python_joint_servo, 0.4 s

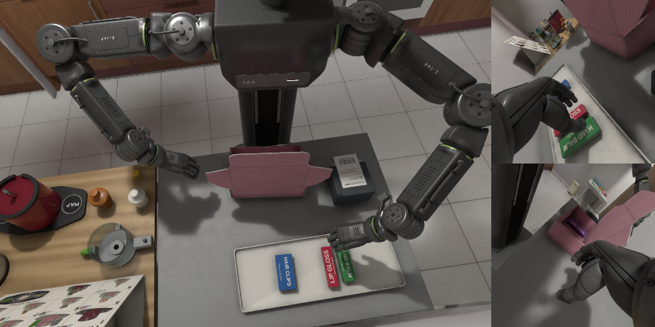R joints 55 95 -95 129 108 -41 -78, 260 -281 117, 0 0 -100, 0 100 0, 58, tips 13 4 104, 17 74 105, 3 74 105, -11 75 102, -23 77 91. L joints 79 51 -110 89 123 -42 -72, 479 186 92, -1 0 -100, -5 100 1, 33, tips 12 -16 104, 18 -62 105, 3 -62 105, -11 -64 102, -23 -66 92. Torso joints 762. Base. Camera 701 -50 982, -47 -4 -88, 1 100 -5
right.servo_j([0.966, 1.654, -1.658, 2.253, 1.892, -0.707, -1.359])
right.gripper.move(0.058)
right.move_thumb(0.013, 0.004, 0.104)
right.move_index(0.017, 0.074, 0.105)
right.move_middle(0.003, 0.074, 0.105)
right.move_ring(-0.011, 0.075, 0.102)
right.move_little(-0.023, 0.077, 0.091)
left.servo_j([1.382, 0.888, -1.923, 1.562, 2.147, -0.730, -1.248])
left.gripper.move(0.033)
left.move_thumb(0.012, -0.016, 0.104)
left.move_index(0.018, -0.062, 0.105)
left.move_middle(0.003, -0.062, 0.105)
left.move_ring(-0.011, -0.064, 0.102)
left.move_little(-0.023, -0.066, 0.092)
torso.move(0.762)
base.move(0.000, 0.000, 0.000)

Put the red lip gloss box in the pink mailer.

right.servo_j([0.962, 1.650, -1.663, 2.250, 1.889, -0.699, -1.362])
right.gripper.move(0.057)
left.servo_j([1.282, 0.647, -1.853, 1.201, 2.237, -0.774, -1.359])
left.gripper.move(0.035)
left.move_thumb(0.013, -0.015, 0.105)
left.move_index(0.018, -0.063, 0.106)
left.move_middle(0.003, -0.063, 0.105)
left.move_little(-0.023, -0.065, 0.091)
torso.move(0.764)
